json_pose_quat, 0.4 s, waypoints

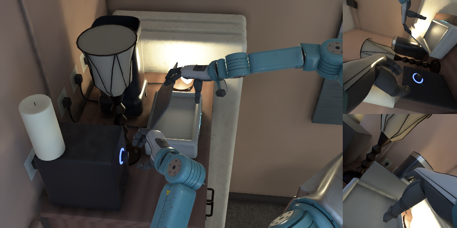R 632 26 203, 34 17 -93, 82 43 38, 96, tips 15 -12 123, 21 106 124, 4 106 125. L 460 311 244, 59 30 -75, -77 49 -41, 44, tips 15 -18 124, 21 -76 125, 4 -78 125. Camera -149 655 1021, 59 -44 -68, -61 -79 -3
{"right": {"position": [0.632, 0.026, 0.203], "rotation": [0.101, 0.509, 0.838, 0.165], "gripper": 0.096, "thumb": [0.015, -0.012, 0.123], "index": [0.021, 0.106, 0.124], "middle": [0.004, 0.106, 0.125]}, "left": {"position": [0.460, 0.311, 0.244], "rotation": [0.354, -0.506, 0.786, -0.034], "gripper": 0.044, "thumb": [0.015, -0.018, 0.124], "index": [0.021, -0.076, 0.125], "middle": [0.004, -0.078, 0.125]}}

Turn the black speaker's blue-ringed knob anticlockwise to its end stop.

{"right": {"position": [0.591, -0.014, 0.156], "rotation": [0.097, 0.508, 0.842, 0.155]}, "left": {"position": [0.478, 0.300, 0.220], "rotation": [0.437, -0.438, 0.782, 0.073], "gripper": 0.033, "thumb": [0.015, -0.019, 0.124], "index": [0.021, -0.073, 0.125], "middle": [0.004, -0.075, 0.125]}}
